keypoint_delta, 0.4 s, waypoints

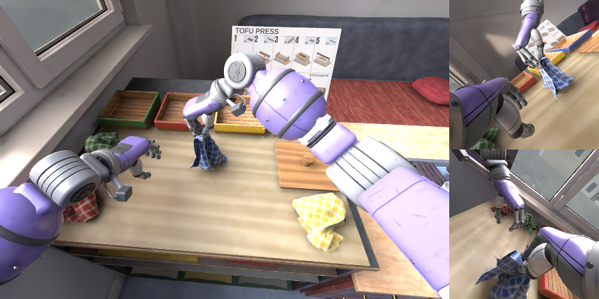R -70 395 385, -4 100 1, -99 -4 15, 0, tips 15 37 124, 21 50 126, 3 49 126, -13 47 121. L -198 431 309, 7 97 25, -25 26 -93, 40, tips 15 -19 124, 21 -74 125, 4 -74 125, -13 -75 122. Base. Head 0 50. Camera 539, 0 77 64, 100 0 0

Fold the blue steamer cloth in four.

R497526500504499501504500499t506542476i497474486m503487493r500501500 L500500500499501496501499504t500500500i500501500m500500500r500501500 B500500500 E500500
